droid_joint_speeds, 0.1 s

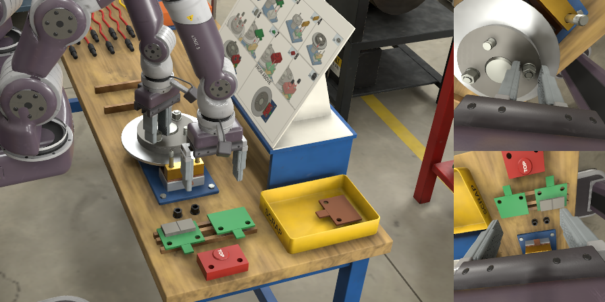R joints 16 23 16 119 0 22 -103, 373 -279 161, 0 0 -100, -100 5 0, 94. L joints -36 27 33 99 0 21 152, 352 -20 100, 0 0 -100, -90 -45 0, 31. Torso joints 750. Base. Camera -112 -1325 1070, 35 72 -59, 91 -40 6

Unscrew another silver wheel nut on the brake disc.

[0.00, -0.06, 0.13, -0.08, 0.00, 0.01, 0.00, 0.00, -0.01, 0.14, -0.24, 0.16, -0.03, -0.06, -2.05, 0.67, 0.003, 0.000, 0.000, 0.00]
